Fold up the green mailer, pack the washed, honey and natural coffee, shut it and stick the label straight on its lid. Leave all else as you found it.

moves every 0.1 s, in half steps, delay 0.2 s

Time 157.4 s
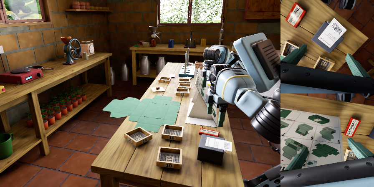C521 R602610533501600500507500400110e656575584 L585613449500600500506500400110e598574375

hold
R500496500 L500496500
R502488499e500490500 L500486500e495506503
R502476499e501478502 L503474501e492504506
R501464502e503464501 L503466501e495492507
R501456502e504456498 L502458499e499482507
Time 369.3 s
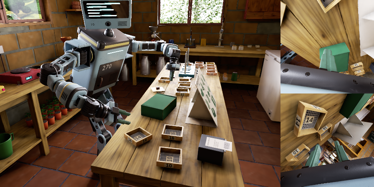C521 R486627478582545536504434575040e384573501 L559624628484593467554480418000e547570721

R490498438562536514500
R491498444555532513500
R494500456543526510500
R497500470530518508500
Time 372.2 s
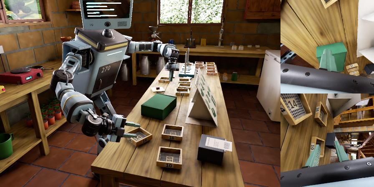C521 R501627449584537540530407523040e408576477 L558624624488593466563480425000e534570714

B518465531
B519464533
B520463534
B521462535
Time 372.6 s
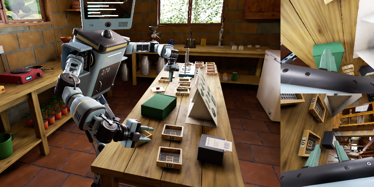C521 R517627440580537548528407525040e422576459 L558624620491593465570480431000e525570707

B521461536
B521461536
B521461536
B521461536
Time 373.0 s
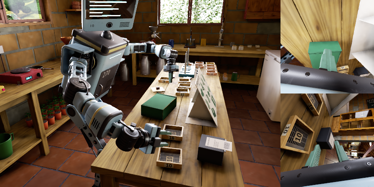C521 R536627433574537556525407528040e440576442 L557624616495593464577480439000e516570699

B521461536
B520462534
B520463533
B519465533
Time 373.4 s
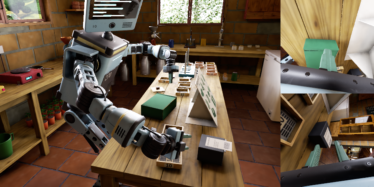C521 R556627427568537564522407531040e459576426 L558624612499593464583480448000e508570690

B518466532
B517468529
B516470527
B515472525
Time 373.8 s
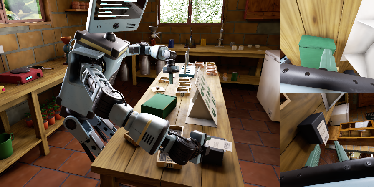C521 R574627424561537570519407533040e478576414 L558624608503593464588480456000e501570681

B513475523
B512477521
B510480518
B509483515
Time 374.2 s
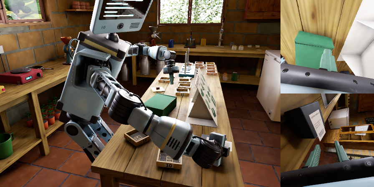C521 R589627423556537574517407534040e493576406 L559624605505593464591480462000e497570674

B507486513
B506489510
B504492507
B502496504
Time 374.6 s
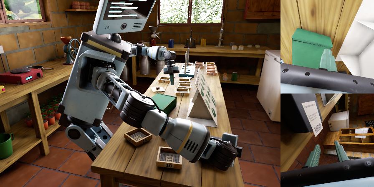C521 R597627423552537577515407535040e501576402 L559624603507593464592481466000e495570670

hold
hold
hold
hold
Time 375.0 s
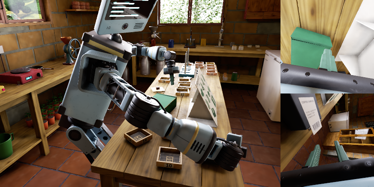C521 R599627423552537577515407535040e502576401 L559624603507593464592480467000e494570669

R511540513
R519572524500498500500
R515558522
hold
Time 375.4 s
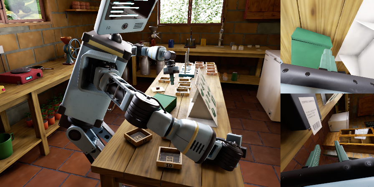C521 R600632425551537577515407535040e506581405 L559624603507593464592480467000e494570669

hold
hold
R500510504
R501522511
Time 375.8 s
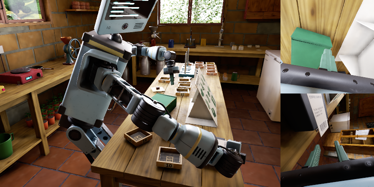C521 R601637426551537578514407535040e508583406 L559624603507593464592480467000e494570669

R502532519
R501536526
R503526538
R506512544
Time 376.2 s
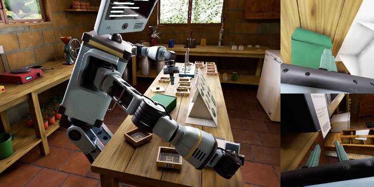C521 R602642429551537578514407535040e509586408 L559624603507593464592480467000e494570669

R505502538
R503496525
R503476516
R503460510
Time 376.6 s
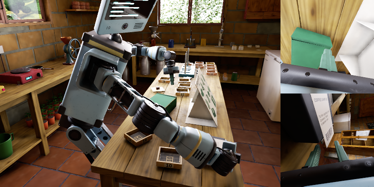C521 R603644437551537578514407535040e508586408 L559624603507593464592480467000e494570669

R502468504
hold
hold
R502500499500500500460
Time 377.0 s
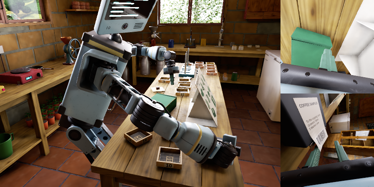C521 R603638439551537578514407535040e507582406 L559624603507593464592480467000e494570669

hold
hold
hold
hold
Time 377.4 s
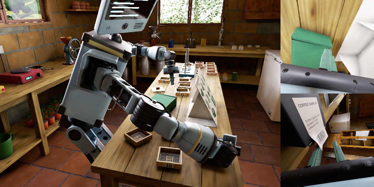C521 R603638439551537578514407535017e507582406 L559624603507593464592480467000e494570669

R498500501
hold
hold
hold
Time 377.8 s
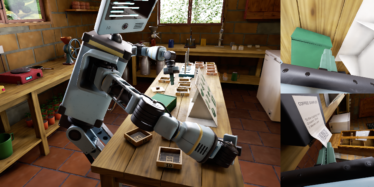C521 R603638439551537578514408535000e507582406 L560624603507593464592480467000e494570669

hold
R500488500 L496500500
R498472501 L493498499
R495456503
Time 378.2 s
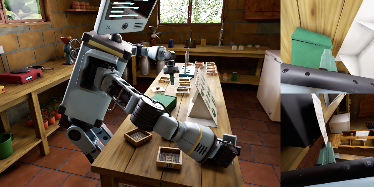C521 R603638439551537578514407535000e507582405 L559624603507593464592480467000e494570669

R495446503 L498500501
R495442503
R495440503
R493438503
